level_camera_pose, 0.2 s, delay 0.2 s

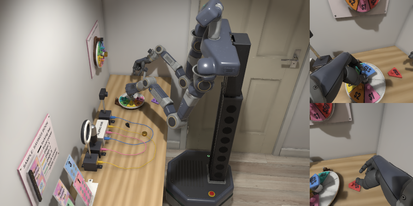R -123 1231 1916, -32 77 -56, -87 0 49, 8, tips 16 30 125, 15 63 125, 7 44 74, -10 40 66, -21 39 59. L -146 1238 1708, -3 83 55, 100 5 -2, 2, tips 15 -34 124, 16 -57 125, 7 -45 62, -10 -41 57, -22 -41 51. Base. Camera 2148, 0 62 79, 100 -1 0
R469808729468577444413500549008t500500500i500500500m500500500r500500500l500500500 L464810677497583555600505498002t500500500i500500500m500500500r500500500l500500500 B500500500

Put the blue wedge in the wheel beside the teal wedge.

Rr500500499 L455818687482582555598507521000t501491497i502509497r500498499l501501500
